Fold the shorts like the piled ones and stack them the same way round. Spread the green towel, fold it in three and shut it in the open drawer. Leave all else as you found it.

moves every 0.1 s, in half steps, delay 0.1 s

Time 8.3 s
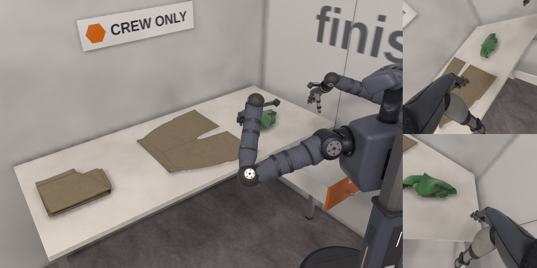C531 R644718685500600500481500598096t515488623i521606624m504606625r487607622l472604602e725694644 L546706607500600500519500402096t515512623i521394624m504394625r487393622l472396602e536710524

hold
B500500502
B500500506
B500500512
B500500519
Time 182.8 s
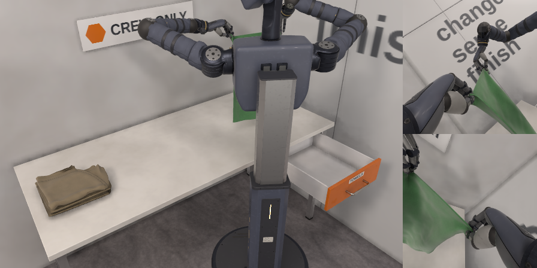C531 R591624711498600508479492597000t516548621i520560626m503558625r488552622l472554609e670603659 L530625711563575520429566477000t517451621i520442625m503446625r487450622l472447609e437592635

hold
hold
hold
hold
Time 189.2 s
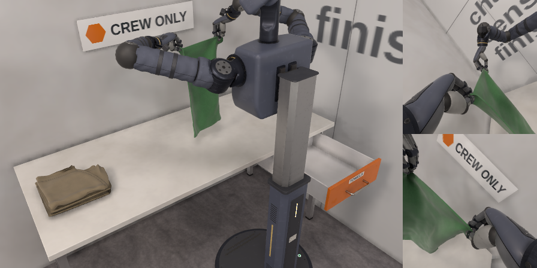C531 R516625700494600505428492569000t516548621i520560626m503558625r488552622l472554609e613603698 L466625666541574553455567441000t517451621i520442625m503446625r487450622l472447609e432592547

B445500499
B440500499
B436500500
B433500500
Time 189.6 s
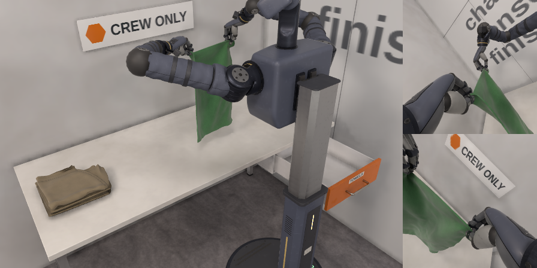C531 R531624677494600505428492569000t516548621i520560626m503558625r488552622l472554609e626603678 L481625644541574553454567441000t517451621i520442625m503446625r487450622l472447609e446592528

B431500500
B431500500
B432500500
B435500499
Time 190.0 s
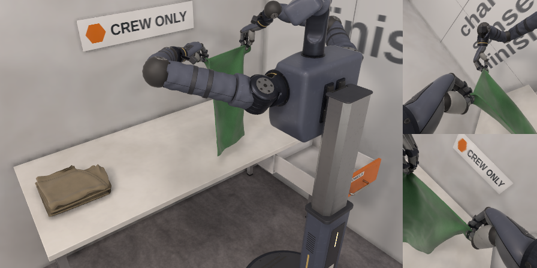C531 R548624652494600506428491569000t516548621i520560626m503558625r488552622l472554609e643603653 L498624618541574553454567441000t517451621i520442625m503446625r487450622l472447609e463592503

B439500499
B443500500
B449500500
B456500500
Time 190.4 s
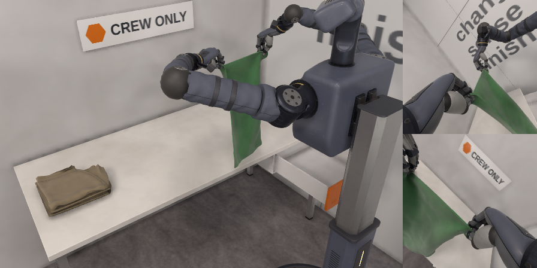C531 R564624630494600506428491569000t516548621i520560626m503558625r488552622l472554609e659603631 L514624596541574553454567441000t517451621i520442625m503446625r487450622l472447609e478592481

R498502504500500500500 B464500500
B472500500
B481500500
B491500500
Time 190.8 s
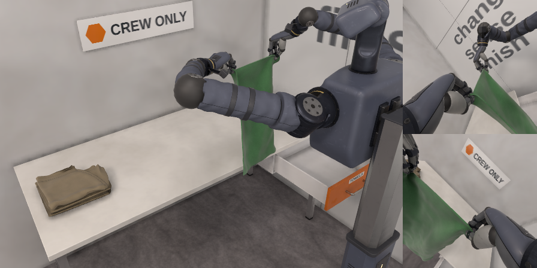C531 R573624615494600506428491569000t516548621i520560626m503558625r488552622l472554609e668603617 L523624582541574553454567442000t517451621i520442625m503446625r487450622l472447609e487592467

hold
hold
hold
hold
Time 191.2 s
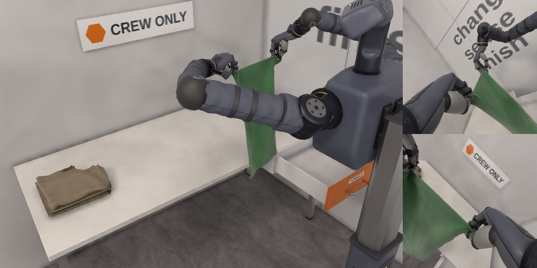C531 R574624614494600506428491569000t516548621i520560626m503558625r488552622l472554609e669603615 L524625581541574553454567441000t517451621i520442625m503446625r487450622l472447609e489592465

hold
hold
hold
hold
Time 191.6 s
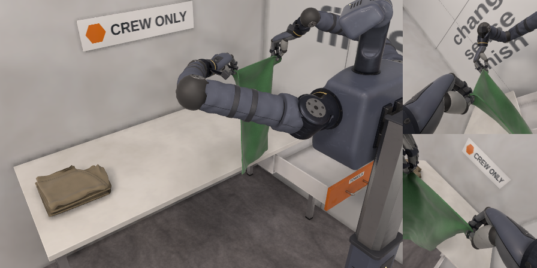C531 R574624614494600506428491569000t516548621i520560626m503558625r488552622l472554609e669603615 L524624580541574553454567441000t517451621i520442625m503446625r487450622l472447609e488592465

hold
R500500500 L500500500
hold
hold
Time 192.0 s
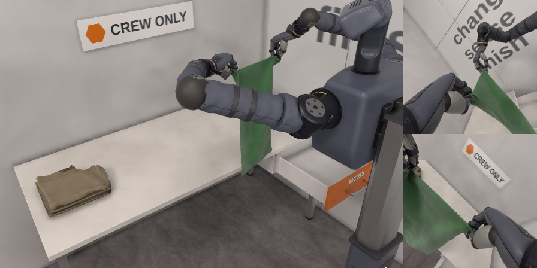C531 R574624614494600506428491569000t516548621i520560626m503558625r488552622l472554609e669603615 L524625581541574553454567441000t517451621i520442625m503446625r487450622l472447609e488592465

hold
hold
hold
hold
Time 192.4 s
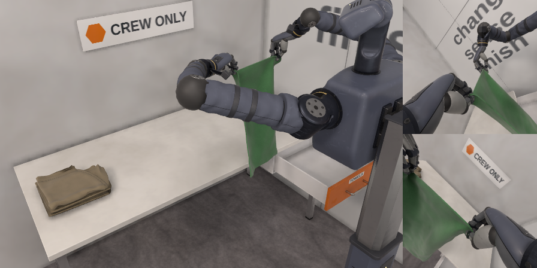C531 R574624614494600506428491569000t516548621i520560626m503558625r488552622l472554609e669603615 L524625581541574553454567441000t517451621i520442625m503446625r487450622l472447609e488592465

hold
hold
hold
hold
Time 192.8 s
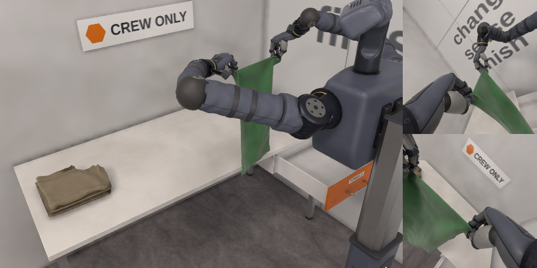C531 R574624614494600506428491569000t516548621i520560626m503558625r488552622l472554609e669603615 L524625581541574553454567441000t517451621i520442625m503446625r487450622l472447609e488592465

hold
hold
hold
hold
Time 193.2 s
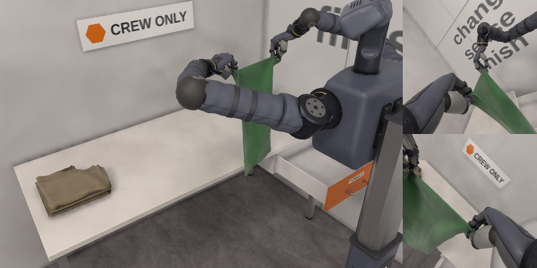C531 R574624614494600506428491569000t516548621i520560626m503558625r488552622l472554609e669603615 L524625581541574553454567441000t517451621i520442625m503446625r487450622l472447609e488592465

hold
hold
hold
hold
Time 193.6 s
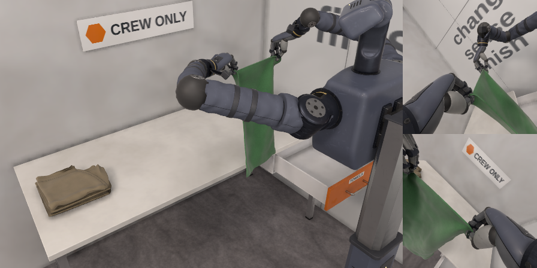C531 R574624614494600506428491569000t516548621i520560626m503558625r488552622l472554609e669603615 L524625581541574553454567441000t517451621i520442625m503446625r487450622l472447609e488592465

hold
hold
hold
hold
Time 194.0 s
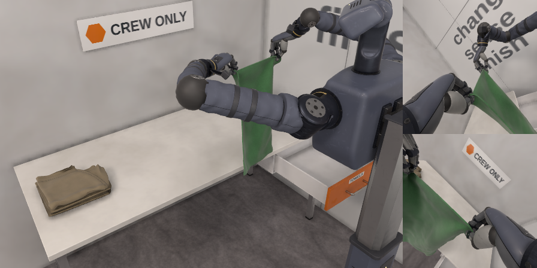C531 R574624614494600506428491569000t516548621i520560626m503558625r488552622l472554609e669603615 L524625581541574553454567441000t517451621i520442625m503446625r487450622l472447609e488592465

hold
hold
hold
hold
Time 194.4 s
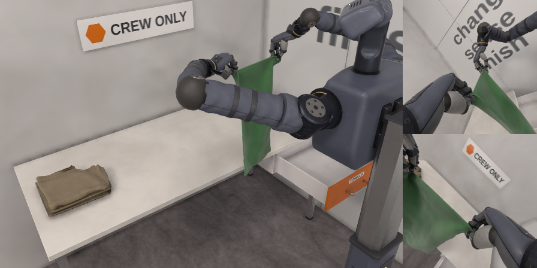C531 R574624614494600506428491569000t516548621i520560626m503558625r488552622l472554609e669603615 L524625581541574553454567441000t517451621i520442625m503446625r487450622l472447609e488592465

hold
hold
hold
hold
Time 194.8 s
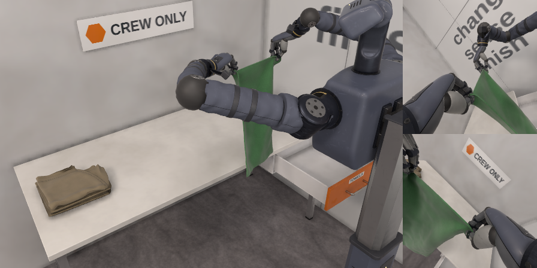C531 R574624614494600506428491569000t516548621i520560626m503558625r488552622l472554609e669603615 L524625581541574553454567441000t517451621i520442625m503446625r487450622l472447609e488592465

hold
hold
hold
hold
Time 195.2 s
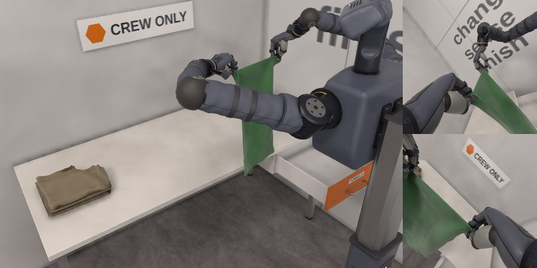C531 R574624614494600506428491569000t516548621i520560626m503558625r488552622l472554609e669603615 L524625581541574553454567441000t517451621i520442625m503446625r487450622l472447609e488592465

hold
hold
R502504500 L500504498
R502512500e500512500 L500512498e500512500
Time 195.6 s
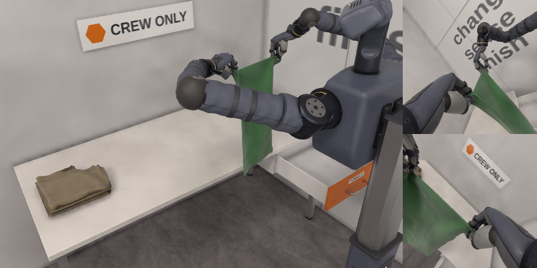C531 R574624614494600506428491569000t516548621i520560626m503558625r488552622l472554609e669603615 L524625581541574553454567441000t517451621i520442625m503446625r487450622l472447609e488592465

R500522500e500522500 L500520500e500524500
R500528500e500530500 L500528500e500532500
R500534502e500536500 L498536500e500534500
R500542500e502540500 L498544498e500540500
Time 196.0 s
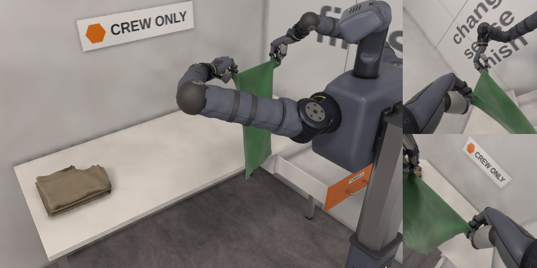C531 R574629614494600506428491569000t516548621i520560626m503558625r488552622l472554609e669608615 L524629581541574553454567441000t517451621i520442625m503446625r487450622l472447609e488597466

R502550500e502546500 L500550498e498546500
R502544500e502544500 L500544500e500542500
R502540500e500542500 L500540500e500540500
R502540500e500540500 L500538498e500540500
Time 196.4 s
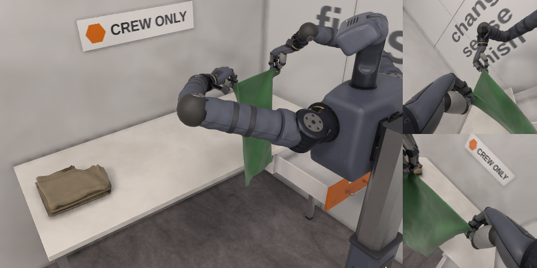C531 R574639614494600506428491569000t516548621i520560626m503558625r488552622l472554609e670617616 L524639581541574553454567441000t517451621i520442625m503446625r487450622l472447609e488606466

R500538500e500538500 L500536498e500538498
R500534500e500536500 L500534498e500536500
R502532500e500534500 L500534500e500536500
R502534500e502534500 L500534500e500536500
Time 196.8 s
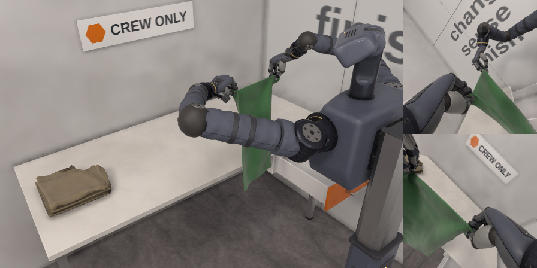C531 R574647614494600506428491569000t516548621i520560626m503558625r488552622l472554609e669626616 L524648581541574553454567441000t517451621i520442625m503446625r487450622l472447609e488615466

R502536502e502536500 L500536500e500536500
R500536502e500536500 L500536498e500536500
R500534500e500534500 L500534498e502534500
R500538498e500538500 L498538498e502538500
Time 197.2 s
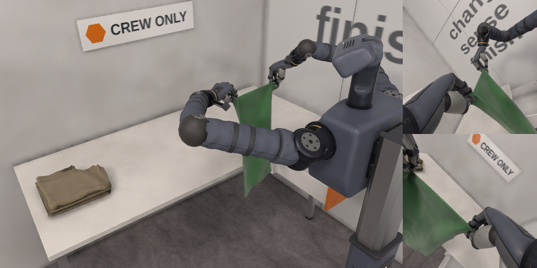C531 R574655614494600506428491569000t516548621i520560626m503558625r488552622l472554609e670633616 L524656581541574553454567441000t517451621i520442625m503446625r487450622l472447609e488623466

R502542500e500544500 L500542500e500542500
R502540500e500542500 L500540500e500542500
R502538500e500540500 L500538500e500540498
R500536500e500538500 L500536498e500538498
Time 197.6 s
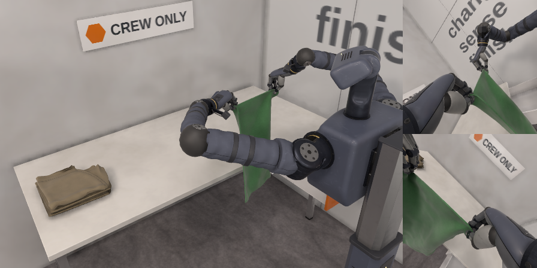C531 R574664614494600506428491569000t516548621i520560626m503558625r488552622l472554609e670642616 L524665581541574553454567441000t517451621i520442625m503446625r487450622l472447609e488631466

R500536500e500536500 L500536498e500536500
R500536500e502536500 L498536498e500536500
R502534500e502536500 L498534500e500536500
R502534502e500536500 L500534500e500536500
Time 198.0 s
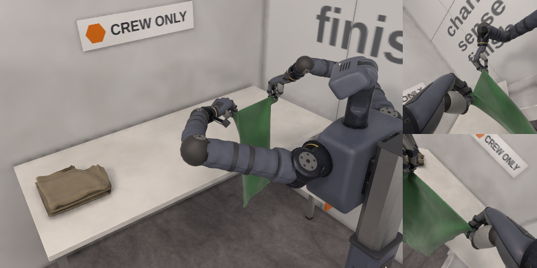C531 R574672614494600506428491569000t516548621i520560626m503558625r488552622l472554609e669650616 L524673581541574553454567441000t517451621i520442625m503446625r487450622l472447609e488640466

R502532500e500534500 L500534500e502534500
R502538500e500538500 L500538498e502538500
R500542500e500542500 L500540498e500542498
R500542500e500540500 L500540498e500540498
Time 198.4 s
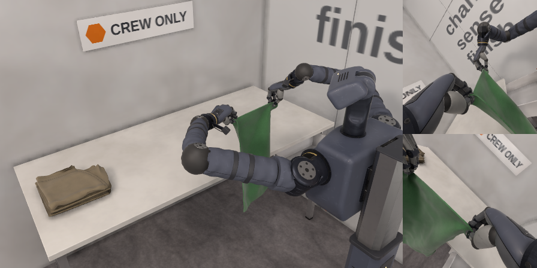C531 R574680614494600506428491569000t516548621i520560626m503558625r488552622l472554609e670659616 L524681581541574553454567441000t517451621i520442625m503446625r487450622l472447609e488648466

R500538500e500538500 L500538500e500538500
R502536500e500538500 L500538500e500538500
R502534500e500538500 L500534500e500536500
R502534500e500536500 L500534498e500536498
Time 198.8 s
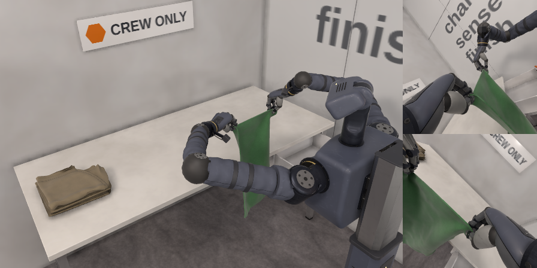C531 R574689614494600506428491569000t516548621i520560626m503558625r488552622l472554609e669667616 L524689581541574553454567441000t517451621i520442625m503446625r487450622l472447609e488656466

R500530500e500532500 L500530498e502534498
R500524500e500530498 L498524498e504530498
R500516500e500520498 L498516500e502520500
Re500508500 L500506500
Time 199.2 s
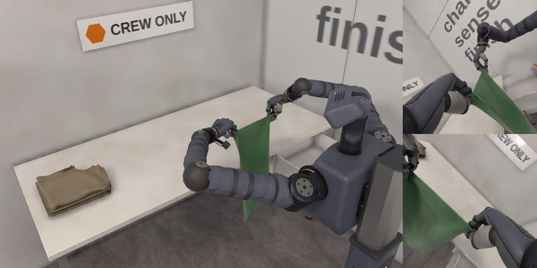C531 R574696614494600506428491569000t516548621i520560626m503558625r488552622l472554609e669675615 L524696581541574553454567441000t517451621i520442625m503446625r487450622l472447609e488664465

R502500500
hold
hold
hold
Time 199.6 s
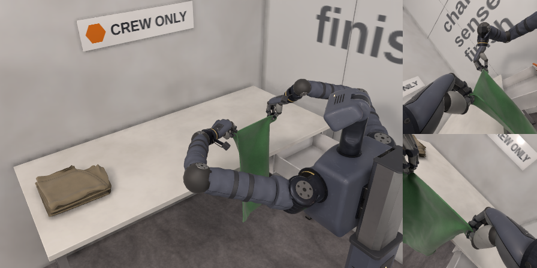C531 R574696614494600506428491569000t516548621i520560626m503558625r488552622l472554609e669676615 L524697581541574553454567441000t517451621i520442625m503446625r487450622l472447609e488665466

hold
hold
R500526502498500498500 L498524500
R499550506 L497550504498500500500
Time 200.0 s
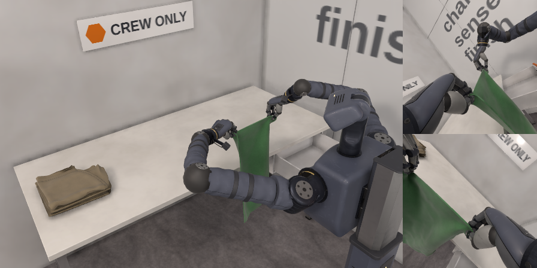C531 R574697614494600506428491569000t516548621i520560626m503558625r488552622l472554609e669676615 L524697581541574553454567441000t517451621i520442625m503446625r487450622l472447609e488665466

R497560510498500498500 L495560509
R496558515498500496500 L493558511498500502500
R496556515498502496500 L491554511
R494554515496502498500 L492552513
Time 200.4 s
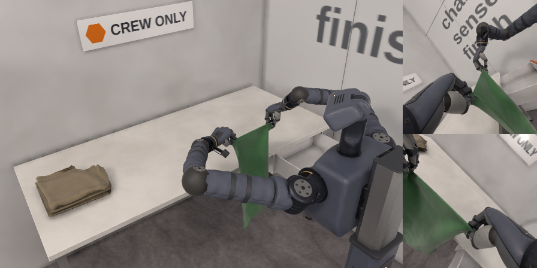C531 R573708616496600504428494569000t516548621i520560626m503558625r488552622l472554609e670681616 L523709582541575552454566441000t517451621i520442625m503446625r487450622l472447609e487670469

R492550517496500498500 L490550515
R491548521498500496500 L486548518498500502500
R489546522 L486544518
R489542522498502498500e492512501 L486542520
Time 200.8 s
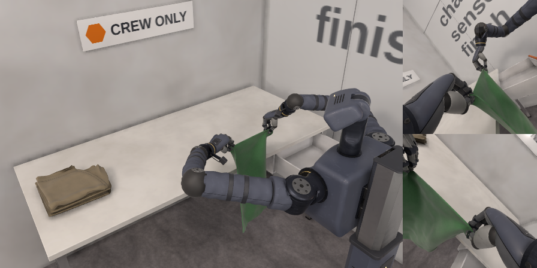C531 R572719620498600501428498569000t516548621i520560626m503558625r488552622l472554609e669687617 L521719586540576551453565441000t517451621i520442625m503446625r487450622l472447609e486675474

R489538522498500498500 L484538520498500500500
R487536524498500496500 L484536520
R485536526496500497500 L483534524498498502500
R481534528 L479534529
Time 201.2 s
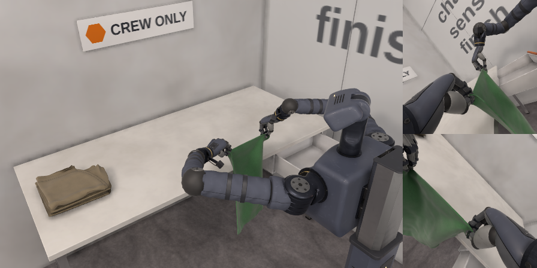C531 R569728624501600500428501569000t516548621i520560626m503558625r488552622l472554609e666690617 L518728590541577550452564440000t517451621i520442625m503446625r487450622l472447609e485680480

R480532533498500498500 L478532531
R478530535498502496500 L476530533498500502500
R475528539 L474528535
R473528542498500498500 L471528540
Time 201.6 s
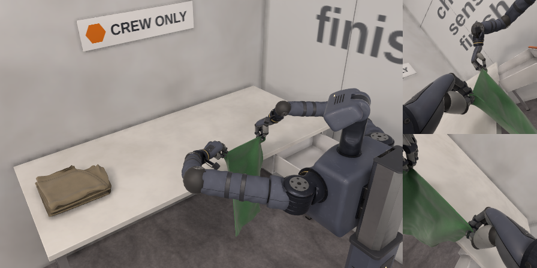C531 R564735631503600497428504570000t516548621i520560626m503558625r488552622l472554609e661693617 L514735597540577549452563439000t517451621i520442625m503446625r487450622l472447609e486684488

R473526544498500498500 L469526542498498502500
R471522546498500498500 L469522544e517514554
R470520548498500498500e457502497 L467518546e519516558
R471518546498500496500 L469518544
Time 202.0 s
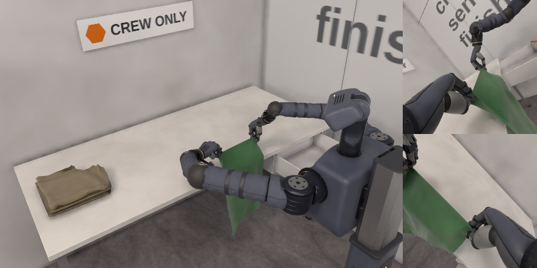C531 R558741640505600495428507569000t516548621i520560626m503558625r488552622l472554609e654695617 L508741606539578548451562439000t517451621i520442625m503446625r487450622l472447609e489688499

R482510530 L479510527
L493504509
hold
hold
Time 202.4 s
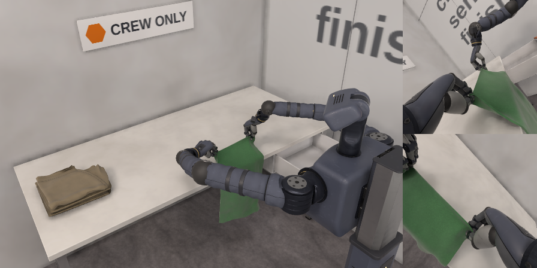C531 R554743646507600494428510569000t516548621i520560626m503557625r488552622l472554609e648696616 L504743612539578548451562439000t517451621i520442625m503446625r487450622l472447609e493691507

L498498498
hold
hold
hold
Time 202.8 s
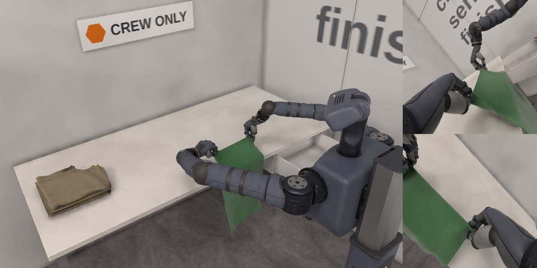C531 R554743646507600494428509569000t516548621i520560626m503557625r488552622l472554609e648696616 L504743612539578548451562439000t517451621i520442625m503446625r487450622l472447609e493691507

hold
hold
hold
hold
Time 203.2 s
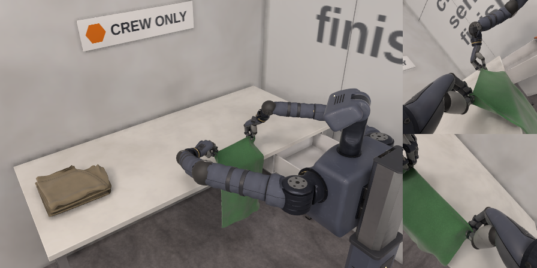C531 R554743646507600494428509569000t516548621i520560626m503557625r488552622l472554609e648696616 L504743612539578549451562439000t517451621i520442625m503446625r487450622l472447609e493691507

hold
hold
hold
hold
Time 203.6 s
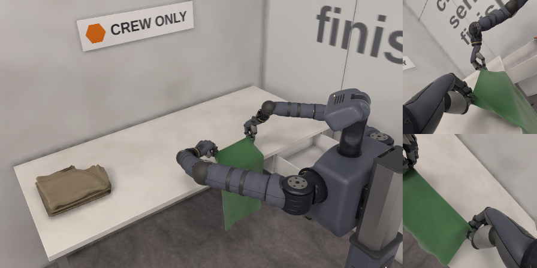C531 R554743646507600494428509569000t516548621i520560626m503557625r488552622l472554609e648696616 L504743612539578549451562439000t517451621i520442625m503446625r487450622l472447609e493691507

hold
hold
hold
hold
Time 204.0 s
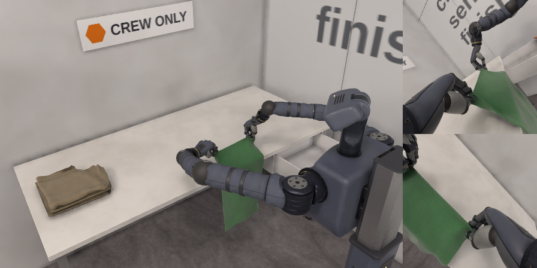C531 R554743646507600494428509569000t516548621i520560626m503557625r488552622l472554609e648696616 L504743612539578549451562439000t517451621i520442625m503446625r487450622l472447609e493691507

hold
hold
hold
hold
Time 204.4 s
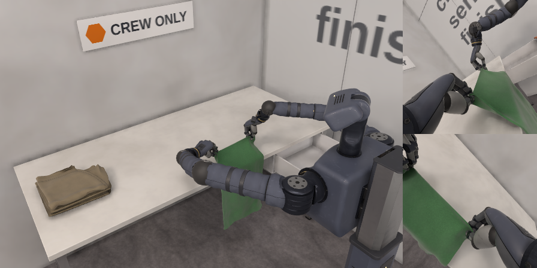C531 R554743646507600494428509569000t516548621i520560626m503557625r488552622l472554609e648696616 L504743612539578549451562439000t517451621i520442625m503446625r487450622l472447609e493691507

hold
hold
hold
hold
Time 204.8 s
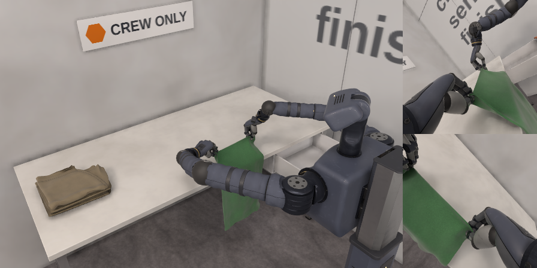C531 R554743646507600494428509569000t516548621i520560626m503557625r488552622l472554609e648696616 L504743612539578549451562439000t517451621i520442625m503446625r487450622l472447609e493691507

hold
hold
hold
hold
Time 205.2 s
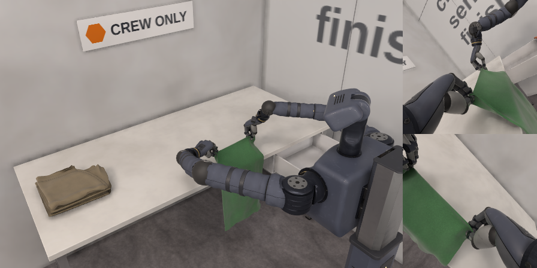C531 R554743646507600494428509569000t516548621i520560626m503557625r488552622l472554609e648696616 L504743612539578549451562439000t517451621i520442625m503446625r487450622l472447609e493691507

hold
hold
hold
hold
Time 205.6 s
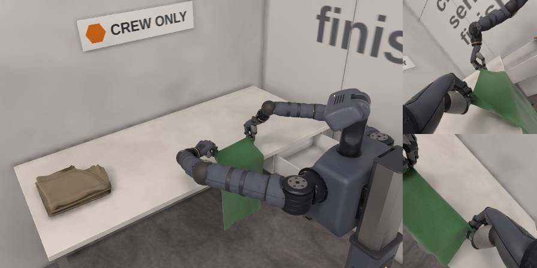C531 R554743646507600494428509569000t516548621i520560626m503557625r488552622l472554609e648696616 L504743612539578549451562439000t517451621i520442625m503446625r487450622l472447609e493691507

hold
hold
hold
hold
